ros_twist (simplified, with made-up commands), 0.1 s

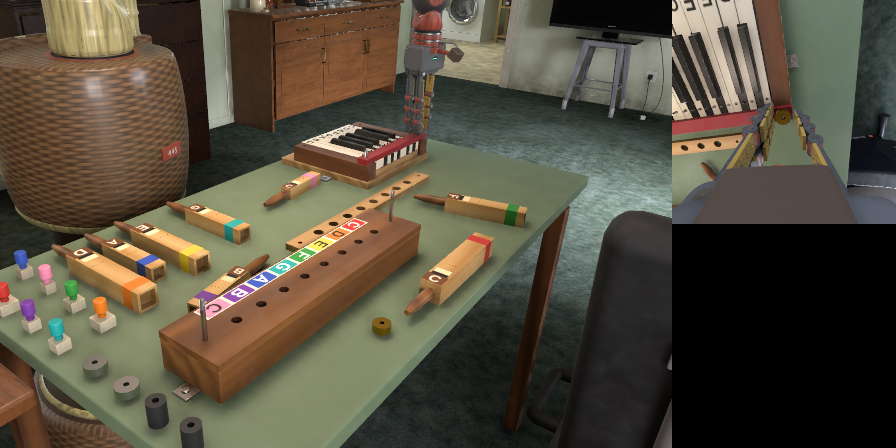R 645 354 88, 1 0 -100, 36 93 0, 33. Base. Camera 925 -950 468, -31 84 -44, 93 36 3

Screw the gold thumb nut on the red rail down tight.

twist: {linear: {x: 0.004, y: -0.004, z: 0.001}, angular: {x: -0.02, y: -0.04, z: 0.39}}
gripper: {position: 0.015}
cmd_vel: {linear: {x: 0.000, y: 0.000}, angular: {z: 0.00}}
